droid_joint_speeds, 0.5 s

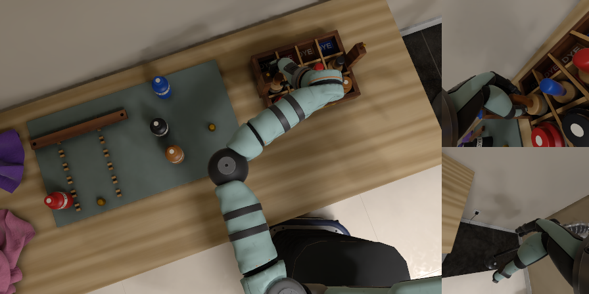R joints 126 121 -97 131 -124 89 -152, 419 -405 1052, 0 0 -100, 96 -30 0, 81, tips 13 -10 103, 18 89 104, 3 90 105. L joints 87 43 -65 81 88 -126 124, 637 202 906, -10 20 -97, -83 -56 -3, 19, tips 13 -23 104, 18 -55 105, 4 -54 106. Torso joints 181. Base. Camera 315 356 1978, 12 0 -99, 1 -100 0

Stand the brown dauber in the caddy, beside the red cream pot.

[0.00, 0.00, 0.00, 0.00, 0.00, 0.00, 0.00, 0.00, 0.000, 0.000, 0.000, 0.000, 0.000, 0.000, 0.000, 0.000, 0.000, -0.08, -0.04, -0.03, -0.03, -0.13, 0.11, -0.03, 0.74, 0.001, 0.016, 0.003, 0.000, -0.009, 0.002, 0.000, -0.010, 0.002, 0.000, 0.000, 0.000, 0.000]
